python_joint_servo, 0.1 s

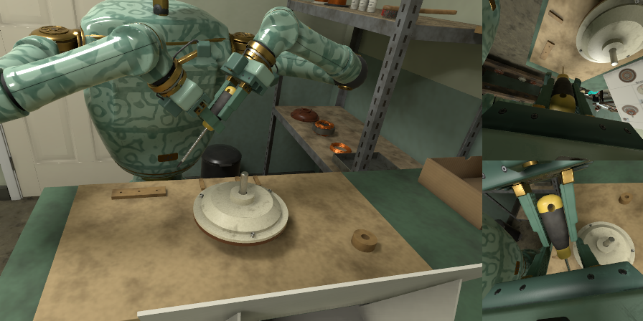R joints 96 30 -67 118 -100 79 -35, 406 34 209, -11 69 -72, 99 16 0, 50. L joints 100 46 -63 130 127 -84 29, 403 53 230, 9 -63 -77, 99 15 -1, 33. Torso joints 227. Base. Camera 997 -196 471, -77 41 -48, 42 90 9
right.servo_j([1.669, 0.529, -1.169, 2.054, -1.744, 1.383, -0.612])
right.gripper.move(0.050)
left.servo_j([1.749, 0.803, -1.102, 2.264, 2.208, -1.470, 0.502])
left.gripper.move(0.033)
torso.move(0.227)
base.move(0.000, 0.000, 0.000)

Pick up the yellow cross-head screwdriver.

right.servo_j([1.680, 0.548, -1.154, 2.051, -1.721, 1.401, -0.632])
left.servo_j([1.749, 0.804, -1.101, 2.265, 2.210, -1.470, 0.502])
left.gripper.move(0.023)
